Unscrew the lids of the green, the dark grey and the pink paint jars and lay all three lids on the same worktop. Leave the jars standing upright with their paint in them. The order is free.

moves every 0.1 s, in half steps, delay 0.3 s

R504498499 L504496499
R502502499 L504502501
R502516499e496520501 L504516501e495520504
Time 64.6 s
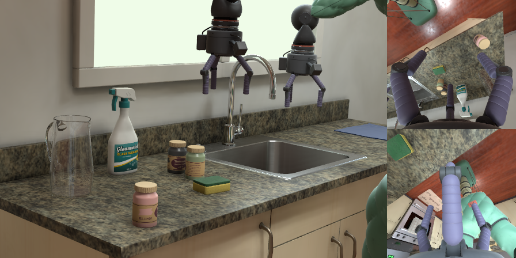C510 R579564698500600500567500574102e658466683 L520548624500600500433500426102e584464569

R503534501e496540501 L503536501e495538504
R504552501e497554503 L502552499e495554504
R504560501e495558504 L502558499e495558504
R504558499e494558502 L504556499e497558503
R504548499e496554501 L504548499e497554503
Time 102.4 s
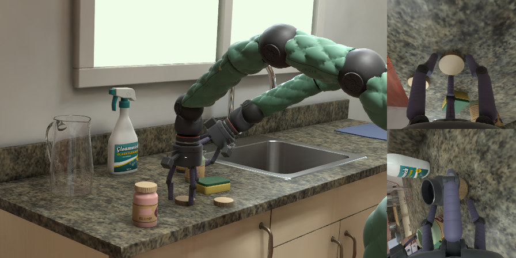C510 R505616751424564505538538584087e621540708 L502625664500600500400500508069e553518608

hold
R506498500 L505496503
hold
R506496500 L505496503
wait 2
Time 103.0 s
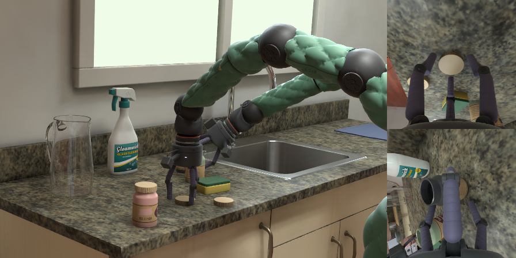C510 R505617751424564505538538584087e621540708 L502625664500600500400500508068e553518608

R504496499
hold
R508492499 L502494499
R522482497 L502484499
R542466495500498500500 L502470499500502500500
R570450490500496500500 L504452499500506500500
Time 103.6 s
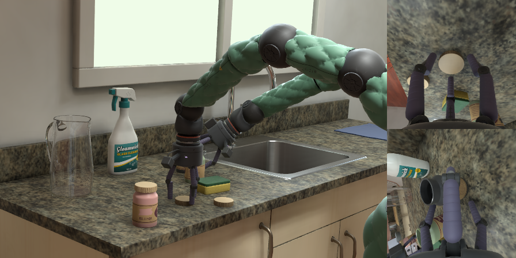C510 R506617751424564505538538584087e621540708 L502625665500600500400500508068e553518609

R595440482500492500500 L504438499500510500500
R612436463499488498500 L504428499500516500500
R612442438499484496500 L503422495500520500500
R579454401501480496500 L494422483500526500500
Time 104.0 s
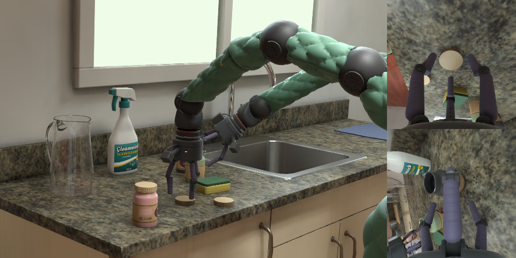C510 R513611751424564504537538585087e626532709 L502620665500600500400500510068e554516608

R536470366501478496500 L488426468500530500500
R494482344499476496500 L479436454500532500500
R469490340499476496500 L473448444499532498500
R457494342499474498500e459482457 L469454438500532500500
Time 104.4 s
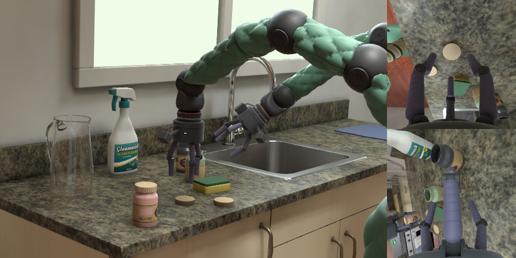C510 R528603742424565499531538587087e640515708 L502609664500600500402500520068e556510606

R455496342499474498500 L470458434500532500500
R454494345500476500500 L469460432500532500500
R454494345500476500500 L469464430500532500500
R454492345498476501500 L469464430498530501500
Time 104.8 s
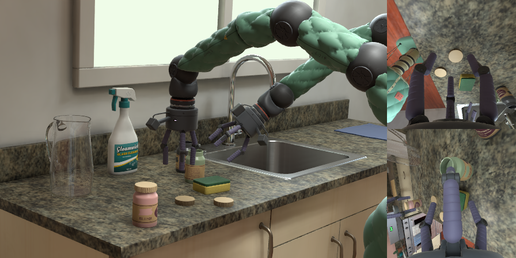C510 R524601713426567487518537591087e638509699 L497599654500600500409500540068e557505600

R454494347498476501500 L469466430498530501500
R454494347498476501500 L469466432498532501500
R456494346498476501500 L468466433500532500500
R454492347499476503500 L469468430500532500500
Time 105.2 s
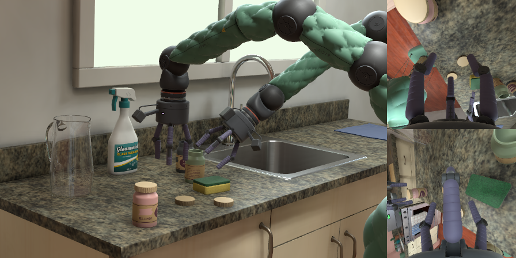C510 R515600686429567477505537593087e630507690 L491593642500600500418500557068e557502593

R454494347499476503500 L469474430500532500500
R452498347499478503500 L468480428500532500500
R450504354499478503500 L469490430500530500500
R450512371497478505500 L474506441498528501500
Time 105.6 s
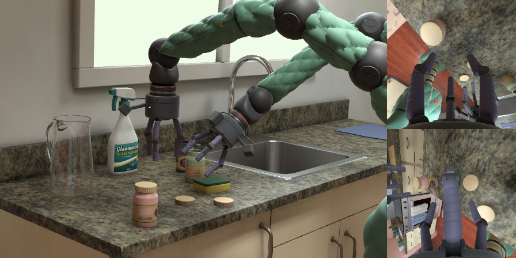C510 R507600660433567467492537592087e621509680 L485588630500600500430500571068e557501587

R451520394497480505500 L481520456498526501500
R459524425497484503500 L490526476498522501500
R468522454499488503500 L497524490500518500500
R482514478
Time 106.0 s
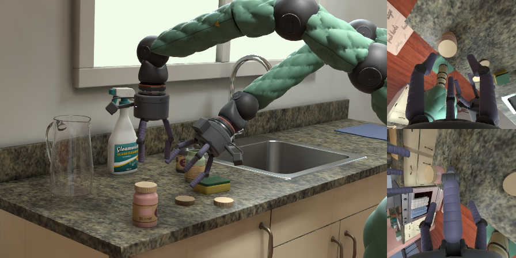C510 R498601636437566458479538590087e612514668 L479587619500600500444500583068e555501582

hold
hold
hold
hold
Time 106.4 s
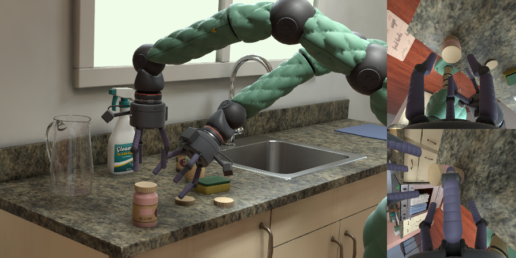C510 R492606628440565454473538588087e605521662 L478592617501600500452500588068e554503581

hold
hold
hold
R503496503
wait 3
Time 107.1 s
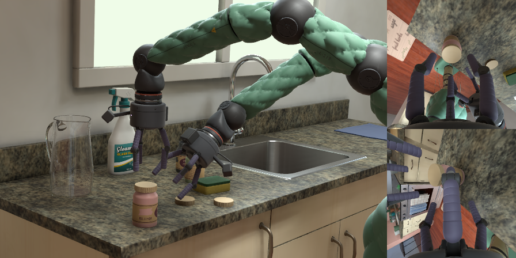C510 R492606628439565454473538588087e605522662 L478592617500600500452500588068e554503581

R499502496 L504504499
R491508490 L504510501
R482518483 L504522501
R474526477 L503528501
R469532474 L503536501
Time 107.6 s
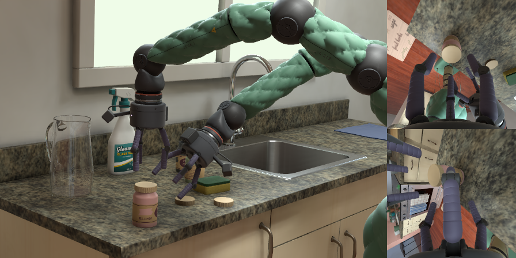C510 R492606628439565454473538588087e605522662 L478592617500600500452500588068e554503581

R468536473 L503536501
R471532476 L504534501
R476526478 L504526501
R484516484 L504516501
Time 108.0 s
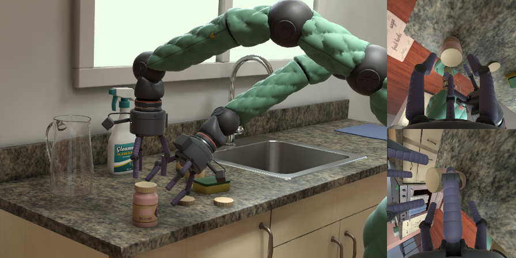C510 R487610625440565454473538588087e601528659 L478597617501600500452500588068e552505581

R492508490499500503460 L504506501501500502460
R499502496499500503460 L504502501501500502460
R502498499500500500460 L504500499500500500460
R502496499500500500500 L502498499500500500460
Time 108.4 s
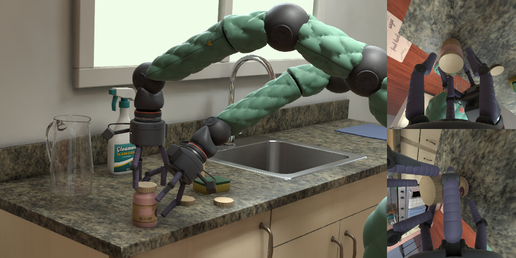C510 R482616621440565454473538588087e598536656 L478602617501600500452500588068e551507582

R502496499500500500460 L502498499500500500460
R504496499500500500490 L503498501500500500490
R504496499500500500490 L504498501500500500490
R504496501500500500490 L504498501500500500490
